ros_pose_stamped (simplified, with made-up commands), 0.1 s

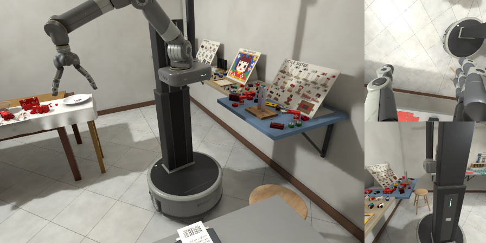R 58 -608 1098, 0 0 -100, 0 100 0, 152, tips 0 -92 176, 30 90 178, 0 90 178, -30 90 178. Base. Camera 1284 -661 1427, -79 42 -45, 49 87 -7
pose: {position: {x: 0.0577, y: -0.6077, z: 1.0981}, orientation: {x: 0.000, y: 1.000, z: 0.000, w: 0.001}}
gripper: {position: 0.1523}
thumb: {thumb_x: 0.0000, thumb_y: -0.0923, thumb_z: 0.1760}
index: {index_x: 0.0303, index_y: 0.0901, index_z: 0.1782}
middle: {middle_x: 0.0000, middle_y: 0.0901, middle_z: 0.1782}
ring: {ring_x: -0.0303, ring_y: 0.0901, ring_z: 0.1782}
base: {forward: 0.0000, left: 0.0000, turn_left: 0.000}

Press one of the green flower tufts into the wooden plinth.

pose: {position: {x: 0.0579, y: -0.6079, z: 1.0980}, orientation: {x: 0.000, y: 1.000, z: 0.000, w: 0.000}}
base: {forward: 0.0564, left: -0.0002, turn_left: -0.009}
